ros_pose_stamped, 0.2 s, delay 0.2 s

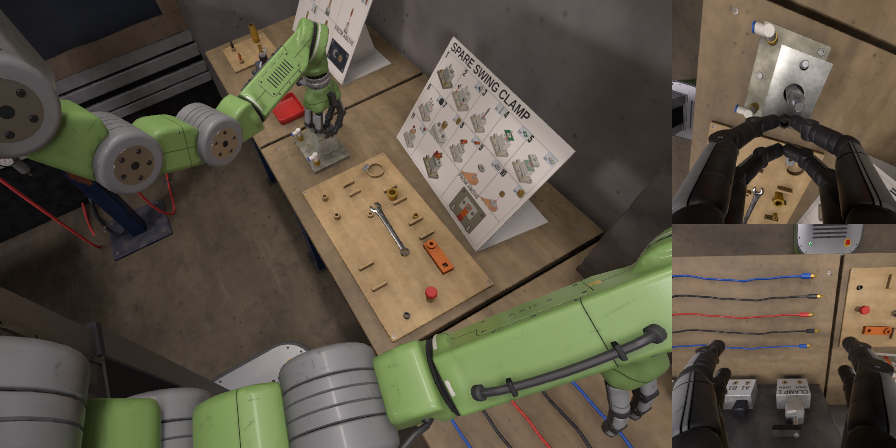R 561 -319 270, 0 0 -100, 0 100 0, 126, tips 18 -74 147, 18 74 147, -18 74 147, -18 -74 147. L 553 423 100, 0 0 -100, 96 29 0, 9, tips 19 13 146, 18 -12 145, -18 -7 144, -18 6 144. Base. Camera 299 -316 817, 15 53 -83, 88 -46 -14
right_pose: {position: {x: 0.5609, y: -0.3194, z: 0.2697}, orientation: {x: 0.000, y: -1.000, z: 0.001, w: 0.001}}
right_gripper: {position: 0.1261}
right_thumb: {thumb_x: 0.0184, thumb_y: -0.0738, thumb_z: 0.1467}
right_index: {index_x: 0.0184, index_y: 0.0737, index_z: 0.1467}
right_middle: {middle_x: -0.0184, middle_y: 0.0737, middle_z: 0.1467}
right_ring: {ring_x: -0.0184, ring_y: -0.0737, ring_z: 0.1467}
left_pose: {position: {x: 0.5528, y: 0.4232, z: 0.1001}, orientation: {x: 0.596, y: 0.803, z: -0.001, w: 0.001}}
left_gripper: {position: 0.0089}
left_thumb: {thumb_x: 0.0188, thumb_y: 0.0126, thumb_z: 0.1455}
left_index: {index_x: 0.0184, index_y: -0.0124, index_z: 0.1453}
left_middle: {middle_x: -0.0184, middle_y: -0.0067, middle_z: 0.1438}
left_ring: {ring_x: -0.0184, ring_y: 0.0059, ring_z: 0.1440}
base: {forward: 0.0000, left: 0.0000, turn_left: 0.000}

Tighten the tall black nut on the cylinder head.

right_pose: {position: {x: 0.5610, y: -0.3194, z: 0.2696}, orientation: {x: 0.000, y: -1.000, z: 0.001, w: 0.001}}
left_pose: {position: {x: 0.5363, y: 0.4262, z: 0.1007}, orientation: {x: 0.907, y: 0.421, z: -0.002, w: 0.001}}
left_gripper: {position: 0.0000}
left_thumb: {thumb_x: 0.0179, thumb_y: 0.0041, thumb_z: 0.1424}
left_index: {index_x: 0.0184, index_y: -0.0013, index_z: 0.1412}
left_middle: {middle_x: -0.0184, middle_y: 0.0023, middle_z: 0.1398}
left_ring: {ring_x: -0.0184, ring_y: -0.0031, ring_z: 0.1400}
base: {forward: -0.0001, left: 0.0002, turn_left: 0.000}
